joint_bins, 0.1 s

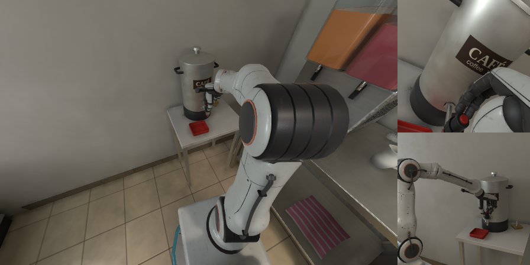R joints 15 2 112 9 25 -23, 657 -114 191, 14 2 -99, 98 -17 13, 34, tips 22 39 176, 34 94 178, 9 95 178, -14 57 94, -31 55 84. Torso joints 407. Base. Camera 17 134 692, 64 -19 -74, -28 -96 0

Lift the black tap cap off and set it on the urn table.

124 128 127 100 132 165 64 128 128 128 128 128 128 128 128 128 128 128 128 128 128 128 128 128 128 128
